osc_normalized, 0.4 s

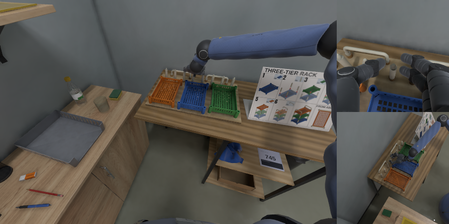R 1015 -232 126, 80 -16 -57, -19 -98 0, 30, tips 0 -27 177, 15 25 178, -15 25 178. Base. Camera 137 -10 629, 69 -3 -72, -5 -100 0

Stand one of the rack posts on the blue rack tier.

[0.031, -0.005, -0.207, 0.000, 0.000, 0.000, 0.89, 0.000, 0.063, -0.002, 0.000, -0.058, -0.003, 0.000, -0.058, -0.003, 0.000, 0.000, 0.000]
